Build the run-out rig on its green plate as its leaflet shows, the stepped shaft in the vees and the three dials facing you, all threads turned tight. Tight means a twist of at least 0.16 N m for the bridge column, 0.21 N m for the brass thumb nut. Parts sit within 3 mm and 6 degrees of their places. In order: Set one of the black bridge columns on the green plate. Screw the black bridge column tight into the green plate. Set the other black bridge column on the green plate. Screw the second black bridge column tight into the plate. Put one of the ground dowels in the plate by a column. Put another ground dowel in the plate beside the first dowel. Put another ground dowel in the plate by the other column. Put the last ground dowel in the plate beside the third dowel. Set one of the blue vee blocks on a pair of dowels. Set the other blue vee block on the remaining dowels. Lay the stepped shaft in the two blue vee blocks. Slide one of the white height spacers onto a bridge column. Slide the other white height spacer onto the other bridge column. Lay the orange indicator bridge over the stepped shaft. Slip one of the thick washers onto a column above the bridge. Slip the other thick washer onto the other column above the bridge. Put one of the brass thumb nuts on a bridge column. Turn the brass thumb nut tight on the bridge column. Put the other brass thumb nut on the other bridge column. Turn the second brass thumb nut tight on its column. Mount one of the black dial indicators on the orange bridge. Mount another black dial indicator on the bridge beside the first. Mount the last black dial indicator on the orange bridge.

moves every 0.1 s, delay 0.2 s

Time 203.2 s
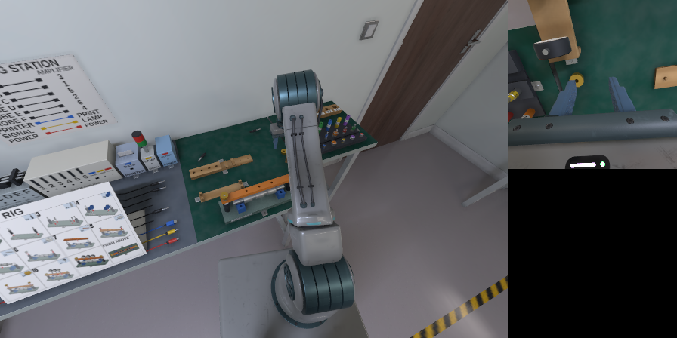C552 R539671422500600499407499463046e528560349 E491552

R505524508501491500500
R500513502500497500500
R500505500500499500500
R500500500
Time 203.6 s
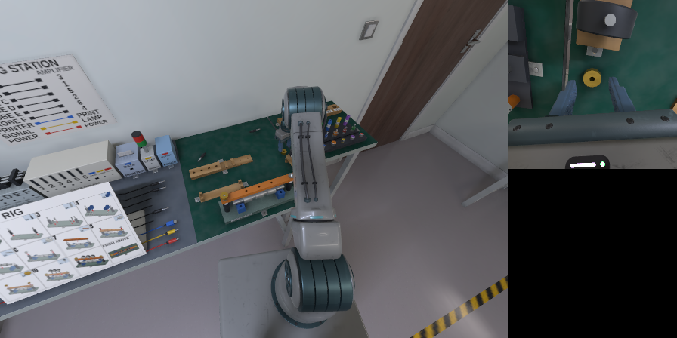C552 R545682428499600500420499440046e536573356 E491552

hold
hold
hold
R500502500500494500500
R500504500500489500500
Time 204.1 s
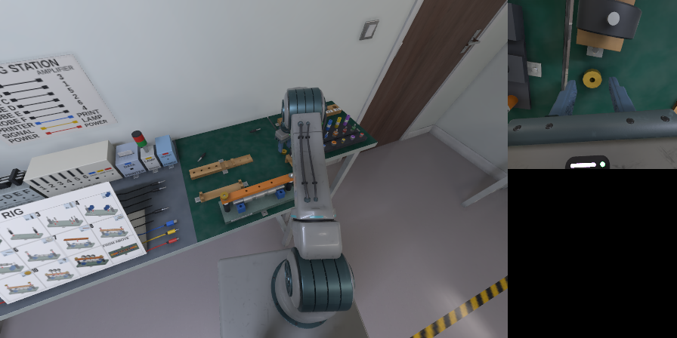C552 R545683428499600500420499440046e536574357 E491552

R500509500500490500500
R500513500500494500500
R500513500
R500511500
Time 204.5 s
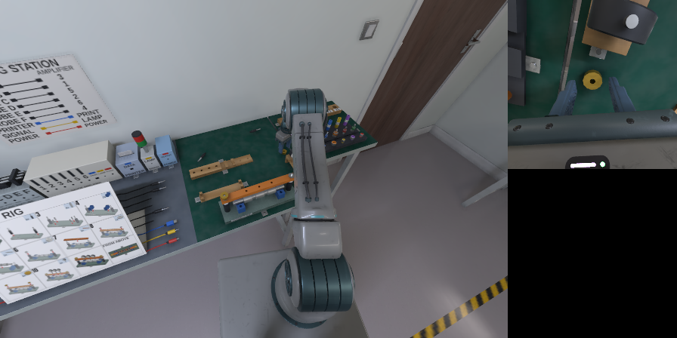C552 R545685429499600500428499431046e537575357 E491552

R500506500
R500502500500500500460
R500500500500500500460
R500500499500500500460
